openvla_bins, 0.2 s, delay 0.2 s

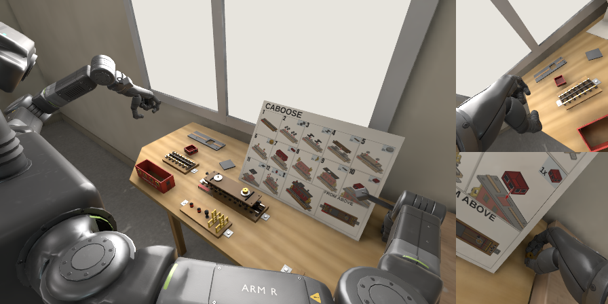R 438 228 651, 3 82 57, 65 -45 62, 10, tips 15 35 125, 24 59 125, 6 60 125, -10 42 56, -22 42 51. L -306 -137 906, 4 82 56, -65 45 -62, 23, tips 17 -20 106, 17 -74 107, 6 -44 74, -10 -40 66, -21 -39 59. Base. Camera 586, -3 -82 -56

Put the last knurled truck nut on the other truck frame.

126 115 115 128 124 126 0 128 128 128 128 128 128 128 128 128 128 128 128 128 128 128 128 128 128 128 128 128 63 128 128 128 128 128 128 128 128 128 128 128 128 128 128 128 128 128 128
